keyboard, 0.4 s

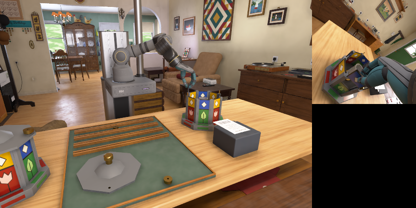R 150 198 863, 6 100 -2, 98 -6 -18, 0, tips 13 34 104, 17 47 105, 4 47 105. Base. Camera 381, -1 32 95, 100 2 0

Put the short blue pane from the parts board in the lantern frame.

> f5 x1
